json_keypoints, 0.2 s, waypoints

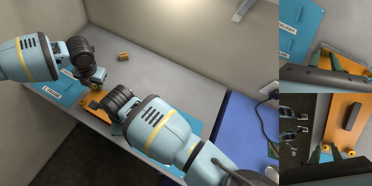R 437 -5 54, -1 0 -100, 95 33 -1, 33. L 542 170 53, 1 -1 -100, 13 -99 1, 32. Base. Camera 309 -101 624, 44 14 -89, 39 -92 4
{"right": {"points": [438.9, -4.8, 173.9, 412.0, -13.8, 54.3, 462.4, 3.7, 53.5]}, "left": {"points": [541.7, 170.9, 173.1, 545.8, 143.8, 53.4, 539.1, 195.8, 52.9]}, "base": [0.0, 0.0, 0.000]}

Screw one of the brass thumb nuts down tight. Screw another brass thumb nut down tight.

{"right": {"points": [438.8, -4.6, 174.1, 411.8, -14.1, 54.5, 462.4, 3.6, 53.7]}, "left": {"points": [541.7, 169.6, 174.4, 546.4, 141.3, 54.6, 538.7, 196.4, 54.2]}, "base": [0.2, 0.2, 0.000]}
